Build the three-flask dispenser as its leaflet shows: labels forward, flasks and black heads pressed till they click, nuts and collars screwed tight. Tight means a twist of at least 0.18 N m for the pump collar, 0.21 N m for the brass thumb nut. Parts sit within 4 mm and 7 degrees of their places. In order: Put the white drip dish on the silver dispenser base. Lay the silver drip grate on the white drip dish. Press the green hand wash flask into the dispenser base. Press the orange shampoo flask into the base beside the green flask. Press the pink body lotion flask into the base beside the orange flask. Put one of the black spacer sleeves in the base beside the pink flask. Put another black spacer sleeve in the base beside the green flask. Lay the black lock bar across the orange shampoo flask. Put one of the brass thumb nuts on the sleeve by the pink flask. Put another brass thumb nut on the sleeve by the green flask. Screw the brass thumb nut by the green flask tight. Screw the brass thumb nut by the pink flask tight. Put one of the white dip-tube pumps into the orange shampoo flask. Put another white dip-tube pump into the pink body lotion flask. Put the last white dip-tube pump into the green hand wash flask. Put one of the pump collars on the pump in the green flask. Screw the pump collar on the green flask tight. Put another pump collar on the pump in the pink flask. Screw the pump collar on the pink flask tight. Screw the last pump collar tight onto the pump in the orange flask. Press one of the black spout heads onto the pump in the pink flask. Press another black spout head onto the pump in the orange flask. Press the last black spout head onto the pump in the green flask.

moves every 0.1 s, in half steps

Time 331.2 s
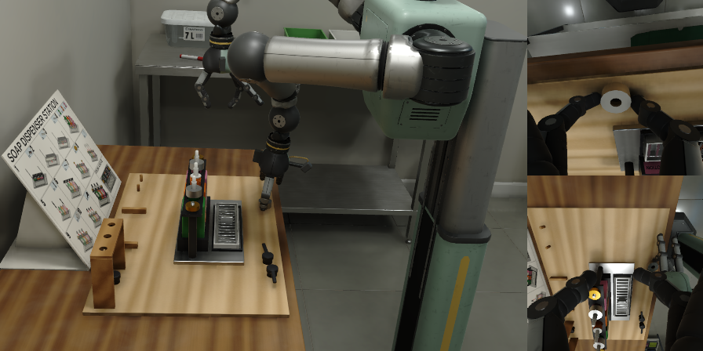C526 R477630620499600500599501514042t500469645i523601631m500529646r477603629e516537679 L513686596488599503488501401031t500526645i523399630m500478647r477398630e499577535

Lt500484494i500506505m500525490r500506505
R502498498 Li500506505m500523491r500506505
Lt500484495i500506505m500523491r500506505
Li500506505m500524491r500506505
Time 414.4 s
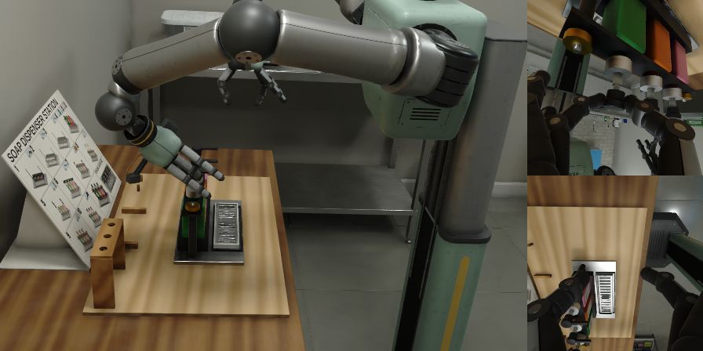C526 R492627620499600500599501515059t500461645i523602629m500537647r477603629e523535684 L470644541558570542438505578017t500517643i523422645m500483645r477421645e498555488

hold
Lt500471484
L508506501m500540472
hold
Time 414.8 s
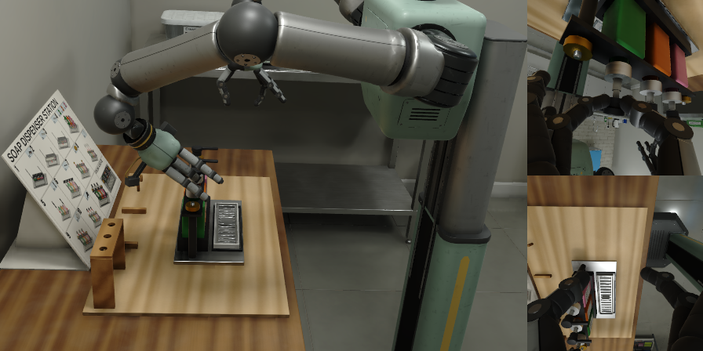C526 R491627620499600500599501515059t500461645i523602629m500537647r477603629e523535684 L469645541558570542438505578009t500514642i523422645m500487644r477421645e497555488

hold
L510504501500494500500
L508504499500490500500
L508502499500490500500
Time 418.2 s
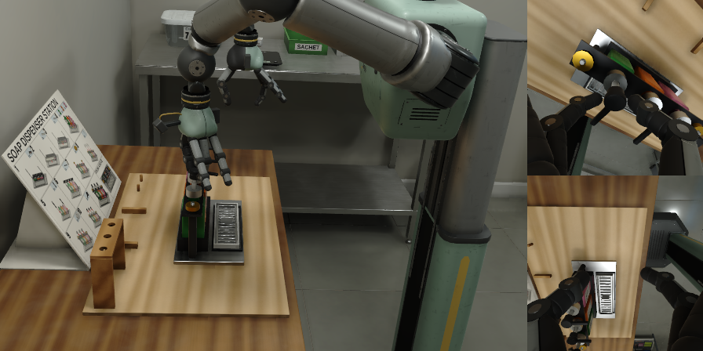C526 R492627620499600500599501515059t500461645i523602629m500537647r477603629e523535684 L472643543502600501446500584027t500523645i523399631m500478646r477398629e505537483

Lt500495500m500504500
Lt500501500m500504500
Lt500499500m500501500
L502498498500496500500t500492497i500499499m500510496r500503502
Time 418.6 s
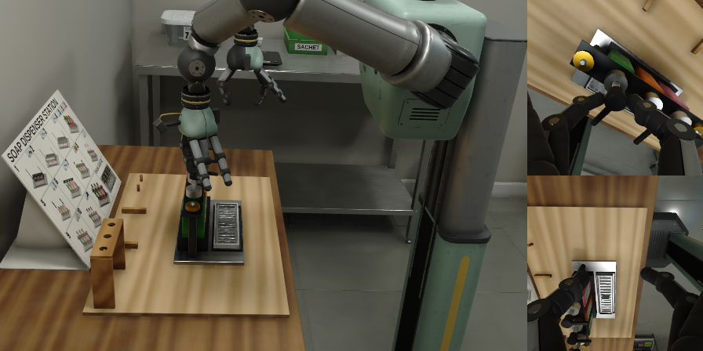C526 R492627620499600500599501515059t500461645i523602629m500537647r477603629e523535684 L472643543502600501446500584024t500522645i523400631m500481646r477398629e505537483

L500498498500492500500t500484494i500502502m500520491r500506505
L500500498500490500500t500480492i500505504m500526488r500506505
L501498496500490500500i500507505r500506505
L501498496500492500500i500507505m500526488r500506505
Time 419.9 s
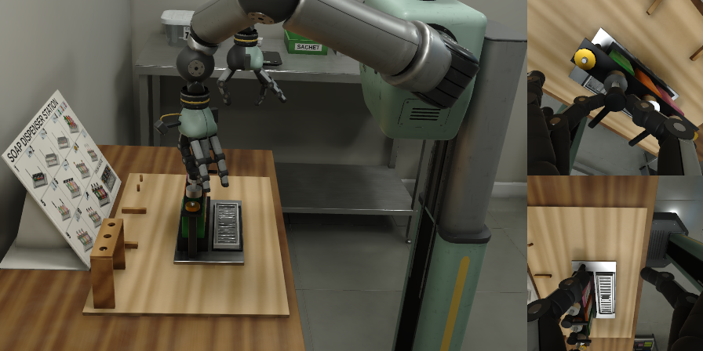C526 R492627620499600500599501515059t500461645i523602629m500537647r477603629e523535684 L471643543502600501439500579018t500519644i523417643m500483645r477418643e504538483

Lt500501500i500499500m500499500r500499500
Lt500501500m500499500
Lt500501500m500499500
Lt500501500
L502498498
L502490498
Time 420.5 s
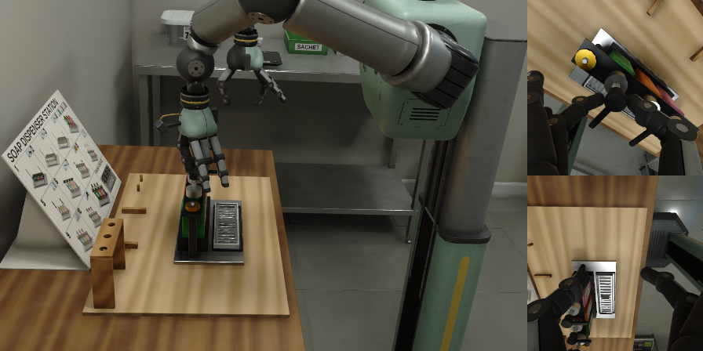C526 R492627620499600500599501515059t500461645i523602629m500537647r477603629e523535684 L471642542502600501439500579024t500522644i523416643m500480646r477417643e504537483

L502482498
L502476498
L502474498i500498498r500498498
L504478499t500501500i500490493m500499500r500490494
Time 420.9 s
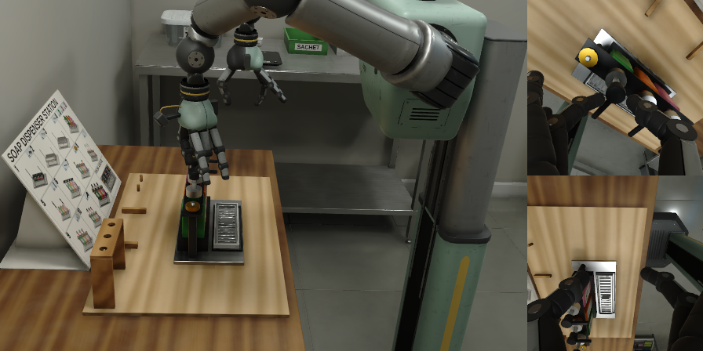C526 R492627620499600500599501515059t500461645i523602629m500537647r477603629e523535684 L471638542502600501439500579024t500522644i523415642m500480646r477416643e506535483

L504484499t500499501i500481486m500500501r500480486
L502488498t500496501m500503501
L502492498t500496500
Lt500495500m500505500
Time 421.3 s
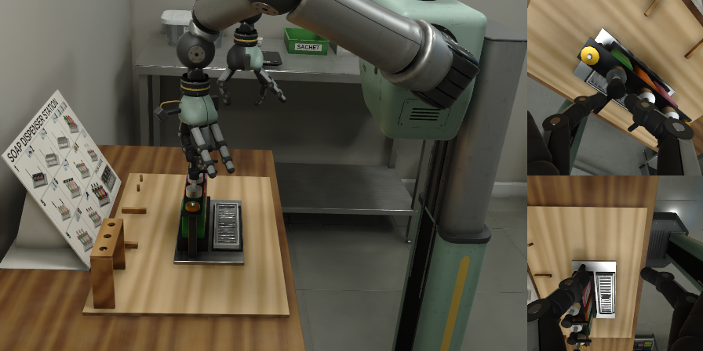C526 R492627620499600500599501515059t500461645i523602629m500537647r477603629e523535684 L471636542502600501439500579019t500519645i523398630m500483647r477399631e506534482

Lt500494500m500505500
L502500498m500505500
L502502498t500495500m500505500
L502504498t500494500m500505500
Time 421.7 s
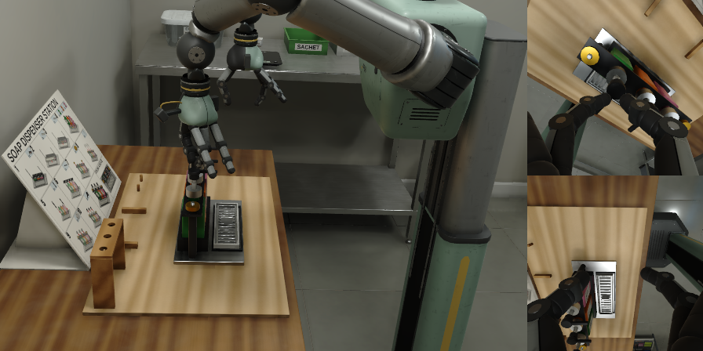C526 R492627620499600500599501515059t500461645i523602629m500537647r477603629e523535684 L471636542502600501439500579008t500514645i523397629m500488647r477398630e506534482

L502504498t500495500m500505500
L502504498t500495500m500505500
L502504498t500494500m500505500
L504504499t500489495i500502502m500516492r500501500
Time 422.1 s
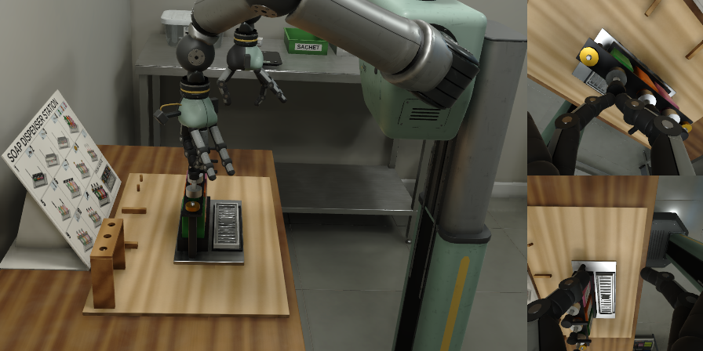C526 R492627620499600500599501515059t500461645i523602629m500537647r477603629e523535684 L471637542502600501439500579000t500508645i523397629m500493647r477398630e506535482

L504506499t500474484i500504504m500537473r500503502
L503510496t500468478i500506505m500544463r500507506
L503514496t500475484i500507506m500537473r500510507
L503518496t500482489i500506505m500529481r500510507
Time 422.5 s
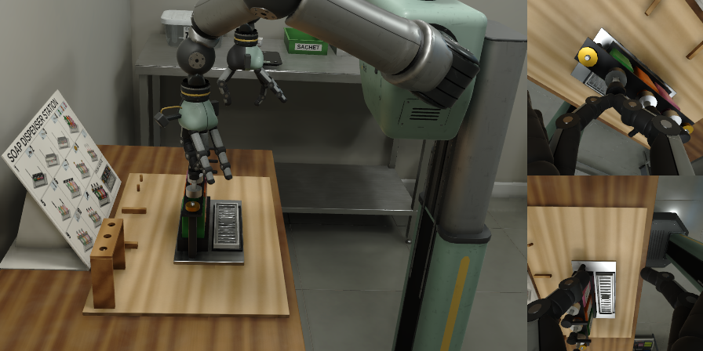C526 R492627620499600500599501515059t500461645i523602629m500537647r477603629e523535684 L471639543501600502439500579000t500505643i523404635m500495646r477409639e505536482

L505524495t500480487i500506505m500533477
L505526495t500466474i500507505m500548453r500503502
L503528492t500462467m500552443r500499499
L503522492t500462468
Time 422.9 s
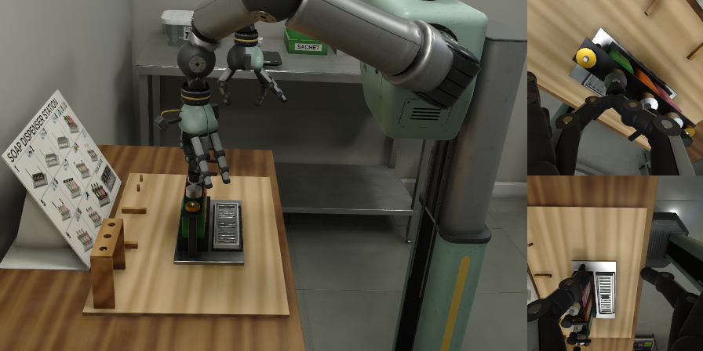C526 R492627620499600500599501515059t500461645i523602629m500537647r477603629e523535684 L471641543501600502439499579000t500505642i523411640m500495645r477413641e505537482

Lr500499499
Lm500552444r500503501
Lr500504502
Lr500505502
Lr500505502
Lr500505502
L505516495r500504502
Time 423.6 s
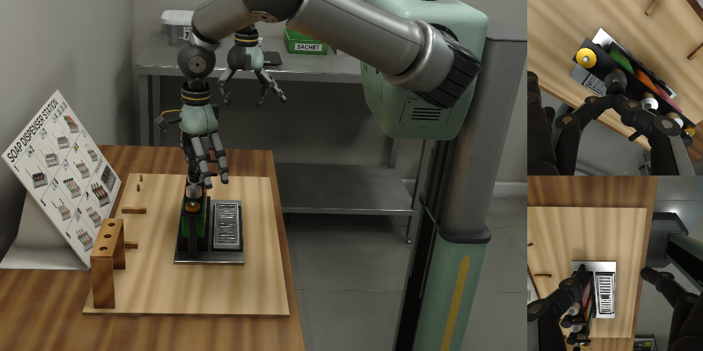C526 R492627620499600500599501515059t500461645i523602629m500537647r477603629e522535684 L471641543501600502439499579000t500504642i523411640m500495645r477420644e505537482

L505508495t500463470m500552445r500502501
L503496494t500474481i500497498m500542464r500495498
L503480494t500498497i500491493m500512492r500486492
L504468499t500518502m500486501r500479487
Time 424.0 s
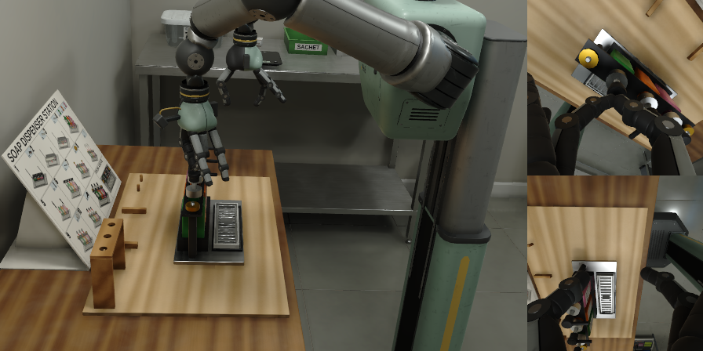C526 R491627620499600500599501515059t500461645i523602629m500537647r477603629e523535684 L471638542502600501439500579000t500507642i523407637m500495645r477413640e505536482

L506464501t500519503i500494495m500482502r500481487
L504472499i500494495
L502482498t500509501i500495496
L500492498i500495496
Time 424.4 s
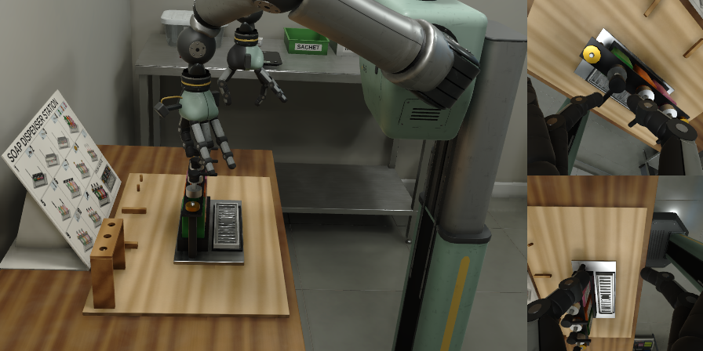C526 R492627620499600500599501515059t500461645i523602629m500537647r477603629e523535684 L471633542502600501439500579028t500524645i523405635m500478647r477398630e507533482

hold
Li500496497
Li500496497
Rt500498500m500502500 L506498499t500502500i500496496m500498500
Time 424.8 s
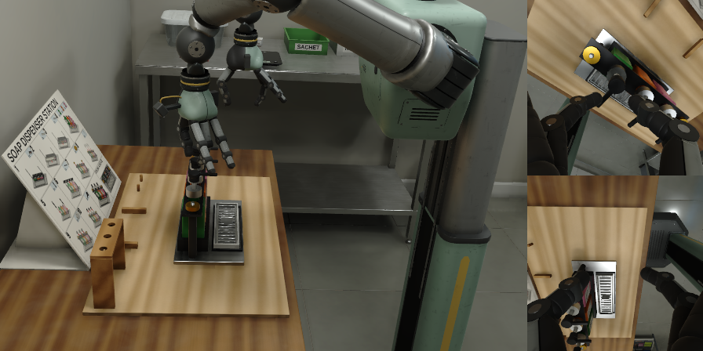C526 R492627620499600500599501515059t500461645i523602629m500537647r477603629e523535684 L471633542502600501439500579030t500525645i523401632m500477647r477398630e507533482

Rt500495500m500505500 L510494489500498502500t500505500i500496497m500495500
Rt500491500m500508500 L518490476500494502500t500508500i500496496m500492500e511490481
Rt500489500m500511500 L533484456500492500500t500510500i500497497m500490500e522488459
Rt500488500m500512500 L547480438500490500500t500512500m500489500e535488436
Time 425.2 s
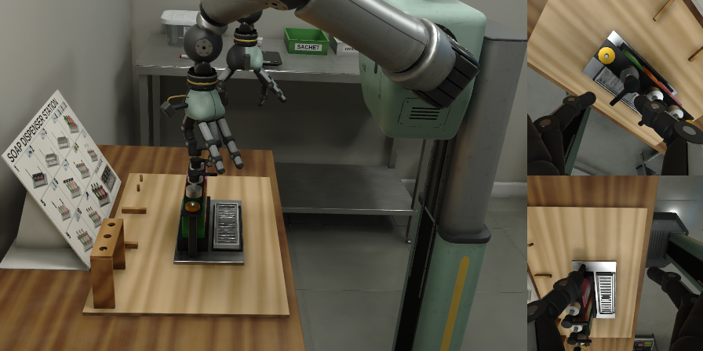C526 R492627621499600500599501515077t500452645i523602629m500547647r477603629e523535684 L476631536501600501435500576047t500533645i523398629m500468647r477398630e510531476

Rt500488500m500512500 L560484420500486500500t500512500m500488499e546494420
Rt500488500m500511500 L570488409500482500500t500513500m500488500e555498409
Rt500488500m500511500 L572494403500482498500t500512500m500488500e564506406
Rt500488500m500511500 L570498407500484498500t500513500m500488500e567512411
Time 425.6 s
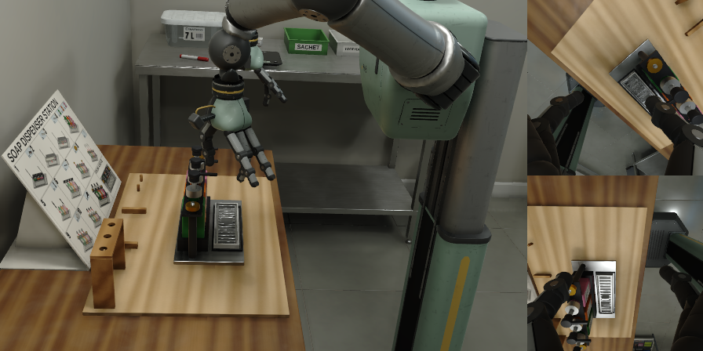C526 R492627620499600500599501515105t500438645i523602629m500561647r477603629e523535684 L490629516501600501426500568075t500547645i523398629m500454647r477398630e522530457

Rt500487500m500511500 L564500416500484498500t500512500m500489500
Rt500490501m500511500 L554498433500486500500t500513500m500489500
Rt500492500 L539500451498492500500t500512500m500489500
L522498471498496500500t500512500m500488500
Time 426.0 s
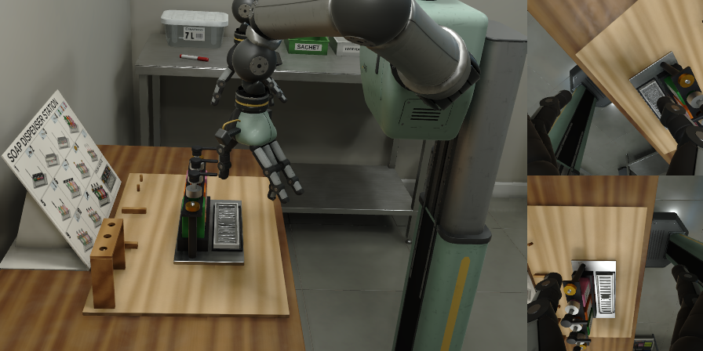C526 R492627620499600500599501515126t500426645i523602629m500574647r477603629e523535684 L500629502500600501421499561104t500561645i523398629m500440647r477398630e536534442

L510498489t500513500m500488500
L504500499t500512500m500489500
Lt500509500m500493500
hold
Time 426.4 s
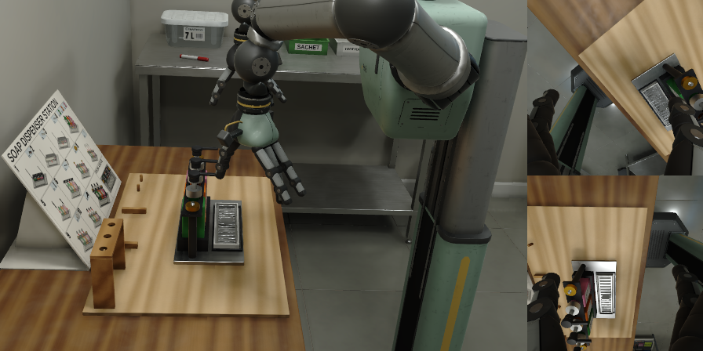C526 R492627620499600500599501515126t500425645i523602629m500574647r477603629e523535684 L501629502501600501421500561126t500574645i523398629m500426647r477398630e537535441

Lm500499500
hold
hold
hold
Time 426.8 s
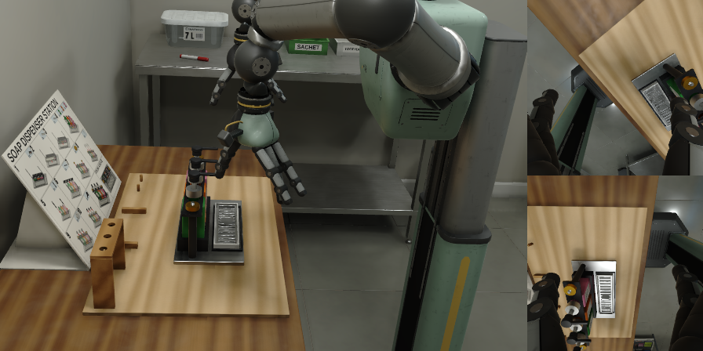C526 R492627620499600500599501515126t500425645i523602629m500574647r477603629e523535684 L501629502501600501421500561126t500576645i523398629m500426647r477398630e537535441

hold
hold
hold
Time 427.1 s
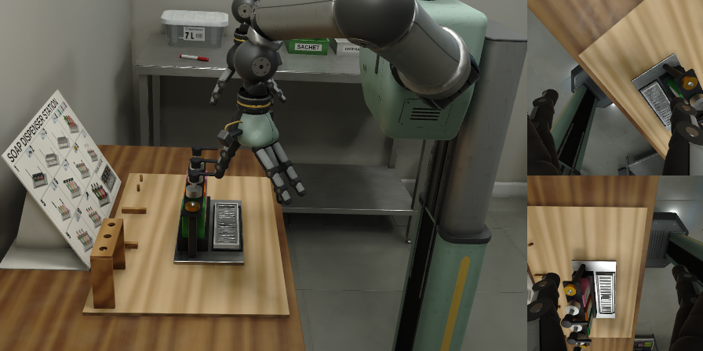C526 R492627620499600500599501515126t500425645i523602629m500574647r477603629e523535684 L501629502501600501421500561126t500576645i523398629m500426647r477398630e537535441

hold
hold
hold
L502498500
done
